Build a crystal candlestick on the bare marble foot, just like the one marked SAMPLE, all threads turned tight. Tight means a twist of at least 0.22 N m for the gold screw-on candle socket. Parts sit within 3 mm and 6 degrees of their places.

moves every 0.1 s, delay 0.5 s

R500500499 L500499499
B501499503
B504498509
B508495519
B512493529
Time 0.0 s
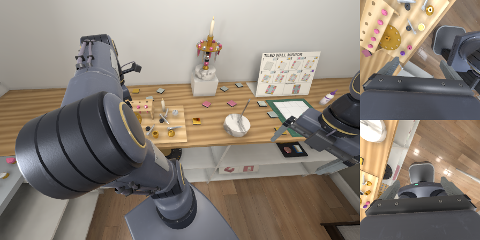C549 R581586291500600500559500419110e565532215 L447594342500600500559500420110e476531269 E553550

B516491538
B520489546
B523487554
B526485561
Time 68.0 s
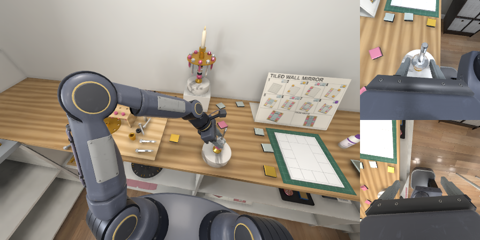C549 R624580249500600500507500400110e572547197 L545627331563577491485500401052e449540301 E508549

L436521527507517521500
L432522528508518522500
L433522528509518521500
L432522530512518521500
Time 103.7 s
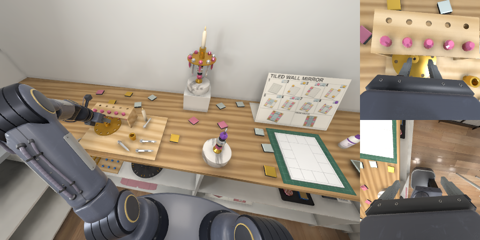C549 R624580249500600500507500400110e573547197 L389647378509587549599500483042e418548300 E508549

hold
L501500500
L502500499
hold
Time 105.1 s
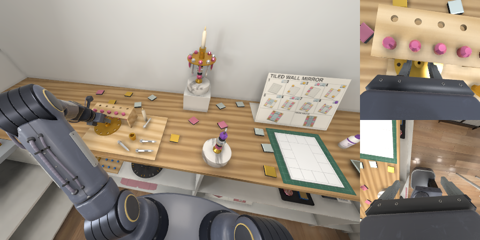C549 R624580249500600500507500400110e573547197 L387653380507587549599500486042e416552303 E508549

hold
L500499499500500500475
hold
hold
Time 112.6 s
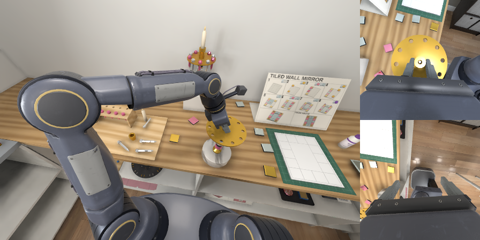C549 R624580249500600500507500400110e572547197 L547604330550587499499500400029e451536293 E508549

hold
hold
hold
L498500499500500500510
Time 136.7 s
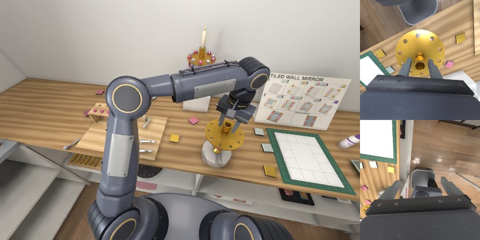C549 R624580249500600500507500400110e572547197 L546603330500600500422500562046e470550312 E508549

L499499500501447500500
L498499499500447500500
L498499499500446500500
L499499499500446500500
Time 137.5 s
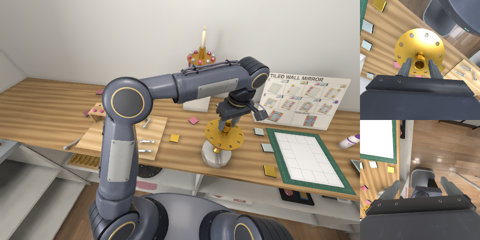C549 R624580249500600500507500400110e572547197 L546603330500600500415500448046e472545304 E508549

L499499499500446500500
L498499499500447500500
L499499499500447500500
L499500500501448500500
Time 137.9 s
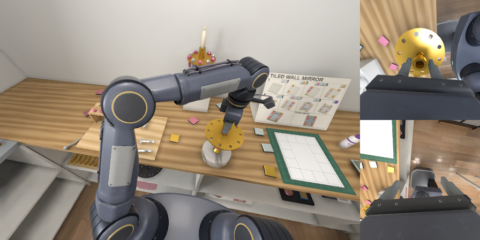C549 R624580249500600500507500400110e572547197 L546604330500600499478499402046e474543300 E508549

L499500500501446500500
L499499499500446500500
L499499499500447500500
L499500500500447500500
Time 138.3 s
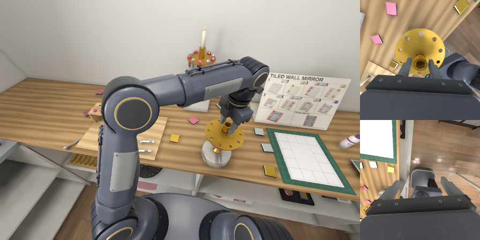C549 R624580249500600500507500400110e572547197 L546603330500600500555500417046e476541295 E508549

L498500500500447499500
L498499499500447499500
L499499499500446500500
L499500499500447500500
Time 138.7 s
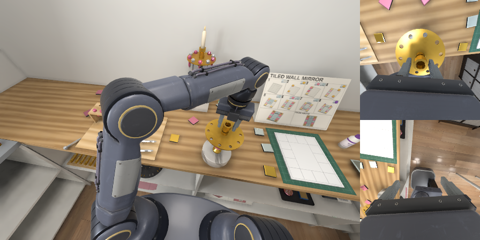C549 R624580249500600500507500400110e572547197 L546603330500600500599500483046e479540290 E508549

L499500500500446500500
L499499500500449500500
L499499500500468500500
L499499499500488500500
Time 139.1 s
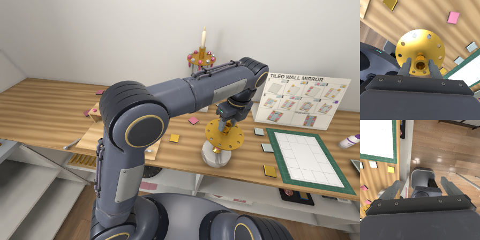C549 R624580249500600500507500400110e572547197 L546603330500600500581500559046e482539286 E508549

hold
hold
L498500500501501500484
hold
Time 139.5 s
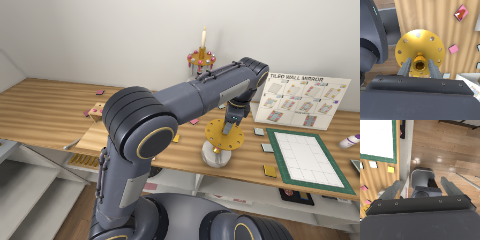C549 R624580249500600500507500400110e572547197 L546603331500600500519500598046e485539282 E508549

hold
hold
hold
hold
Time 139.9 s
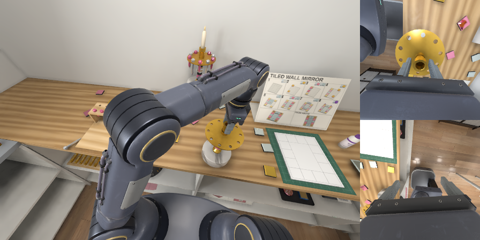C549 R624580249500600500507500400110e572547197 L546603330500600500514500599046e485539282 E508549

L499499499500502500500
L499499499500520500493
L499499499499541500504
L499500499499552500500
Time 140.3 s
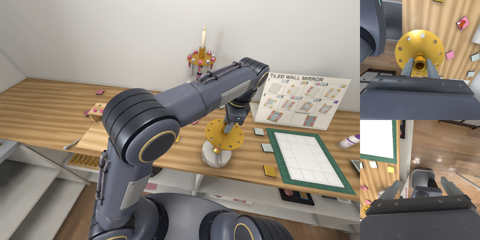C549 R624580249500600500507500400110e572547197 L546603331500600501514499599035e485539282 E508549

L499500498500553500500
L499500498499553500500
L499500498499553500500
L498500497499541500500
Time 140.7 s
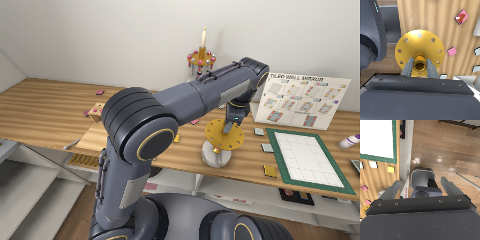C549 R624580249500600500507500400110e572547197 L546603331500600501543500590035e483539283 E508549

L498499497500525500500
L498500497500520500500
L497500498499518500500
L497500498499517501500
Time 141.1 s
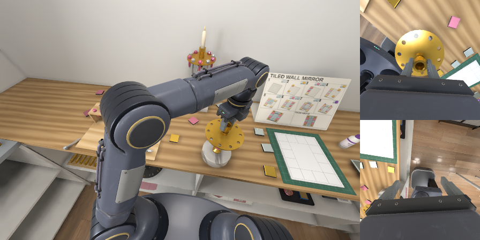C549 R624580249500600500507500400110e572547197 L546603331500600501595499532035e480539288 E508549

L497500497500519501500
L497500497500531501500
L497500498499544501500
L497500498499539501500
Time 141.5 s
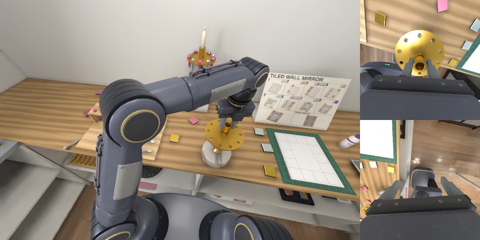C549 R624580249500600500507500400110e572547197 L546603331501600500600499499035e478540290 E508549

L497500498500525501500
L496500498500519501500
L496500498500517501500
L496500498500518501500
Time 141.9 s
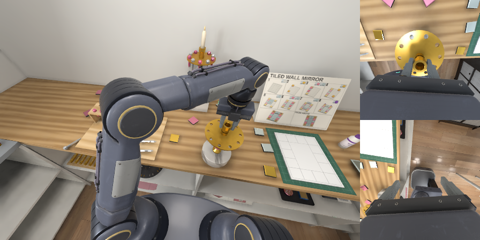C549 R624580249500600500507500400110e572547197 L546603331501600500589499454035e477540293 E508549

L496500498500520501500
L496500498500531501500
L496500499500544501500
L497500499500552501500
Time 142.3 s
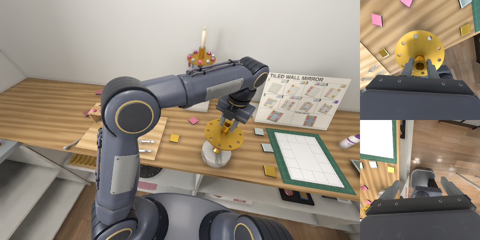C549 R624580249500600500507500400110e572547197 L546603331501600500569499427035e476541295 E508549

L496500499500553501500
L496500500500553501500
L496500500500553501500
L496500501500554501500
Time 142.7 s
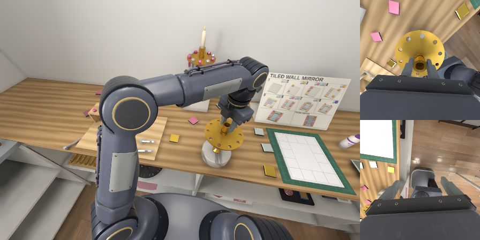C549 R624580249500600500507500400110e572547197 L546603330501600500528500404035e474542297 E508549

L496500501500554501500
L496500501500553501500
L496500501501553500500
L496500501500554500500
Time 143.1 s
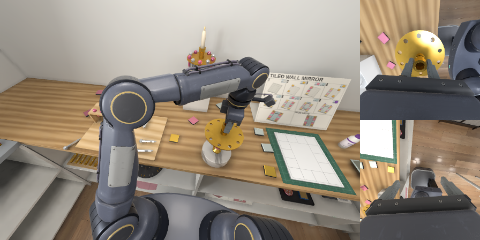C549 R624580249500600500507500400110e572547197 L547603330501600500450500413035e473544302 E508549

L497500502500552500500
L497500502500554500500
L497500502500550500500
L498500502500534500500
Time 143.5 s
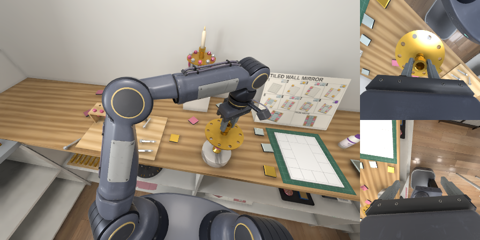C549 R624580249500600500507500400110e572547197 L546604330500600500403500477035e471546307 E508549

hold
hold
hold
L499500500500500500500
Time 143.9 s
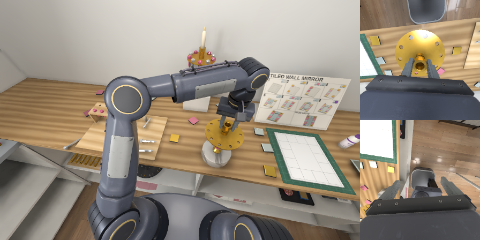C549 R624580249500600500507500400110e572547197 L546604330500600500414500552035e470549311 E508549

hold
hold
hold
L499499499500500500500
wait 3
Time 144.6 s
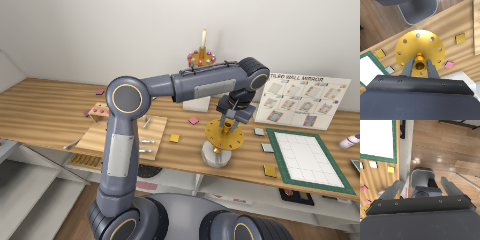C549 R624580249500600500507500400110e572547197 L546604330500600500421500562035e470550312 E508549

L499499499500500500511
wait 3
L498500500500496500500
L498500501500477500500
L498500502500457500500
L499499501501448500500
L499499500501447500500
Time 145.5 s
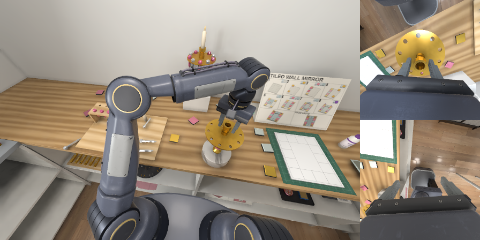C549 R624580249500600500507500400110e572547197 L546604330500600500421500562046e470550312 E508549

L498499499500445500500
L498499499500446500500
L499499499500446500500
L499499499500446500500
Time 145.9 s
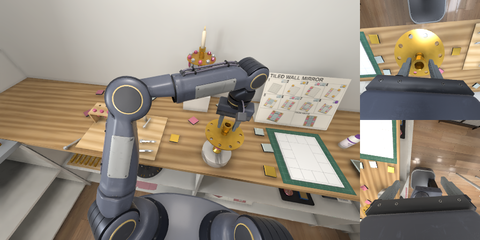C549 R624580249500600500507500400110e572547197 L546604330499600500401500514046e471548309 E508549

L499499499500447500500
L499500500500446500500
L499500500500447500500
L499499499501446500500
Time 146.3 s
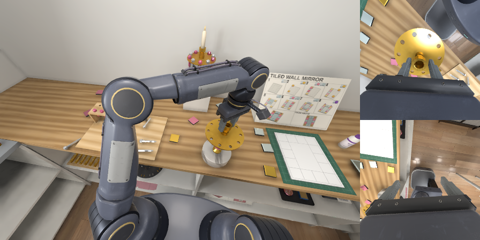C549 R624580249500600500507500400110e572547197 L546604330500600500422499437046e472545304 E508549

L499499499501447500500
L499499499500446500500
L498500500500447500500
L499500500500447500500
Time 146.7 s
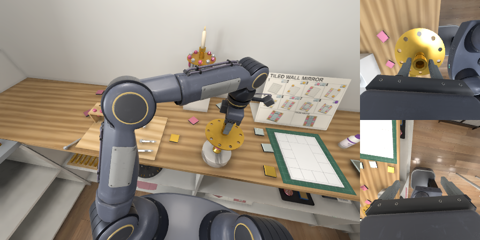C549 R624580249500600500507500400110e572547197 L546604331500600499491499400046e474543300 E508549

L499499499500447500500
L499499499500448500500
L499499499500446499500
L499500499500447499500
